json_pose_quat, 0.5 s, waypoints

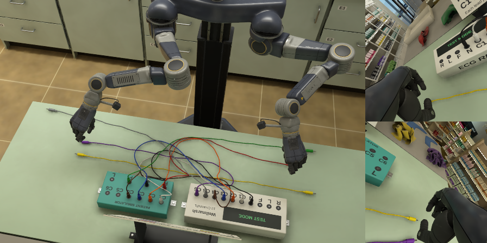R 526 -433 122, 1 -14 -99, 95 -31 5, 9, tips 18 30 106, 18 64 107, 6 44 74, -10 40 66, -22 39 59. L 526 367 130, 4 15 -99, -96 -28 -9, 10, tips 18 -29 106, 18 -65 108, 6 -44 74, -10 -41 66, -21 -39 60. Base. Camera 1362 103 1427, -60 -10 -80, -18 98 1
{"right": {"position": [0.526, -0.433, 0.122], "rotation": [0.059, 0.810, 0.583, -0.035], "gripper": 0.009, "thumb": [0.018, 0.030, 0.106], "index": [0.018, 0.064, 0.107], "middle": [0.006, 0.044, 0.074], "ring": [-0.010, 0.040, 0.066], "little": [-0.022, 0.039, 0.059]}, "left": {"position": [0.526, 0.367, 0.130], "rotation": [0.075, -0.801, 0.594, 0.028], "gripper": 0.010, "thumb": [0.018, -0.029, 0.106], "index": [0.018, -0.065, 0.108], "middle": [0.006, -0.044, 0.074], "ring": [-0.010, -0.041, 0.066], "little": [-0.021, -0.039, 0.060]}, "base": [0.000, 0.000, 0.000]}

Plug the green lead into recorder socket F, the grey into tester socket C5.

{"right": {"position": [0.405, -0.595, 0.113], "rotation": [0.184, 0.748, 0.618, -0.157], "index": [0.017, 0.064, 0.107], "little": [-0.021, 0.039, 0.059]}, "left": {"position": [0.396, 0.447, 0.107], "rotation": [0.206, -0.730, 0.629, 0.171], "index": [0.017, -0.064, 0.108], "middle": [0.006, -0.043, 0.074], "ring": [-0.010, -0.041, 0.065]}}
